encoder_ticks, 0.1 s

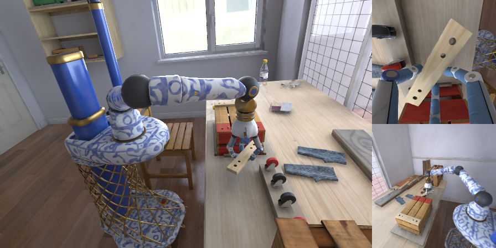R joints 45 69 78 87 -68 80 -121, 583 -34 874, 0 -1 -100, -93 37 0, 44, tips 0 -34 147, 22 17 145, -22 17 145. Torso joints 494. Base. Camera 620 -635 1333, -34 81 -48, 94 33 -10
2562,2832,2935,3034,1274,2963,671,44,0,-34,147,22,17,145,-22,17,145,494,0,0,2048

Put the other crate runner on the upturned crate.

2549,2818,2942,3027,1289,2975,786,29,0,-23,144,19,10,143,-19,10,143,494,0,0,2048
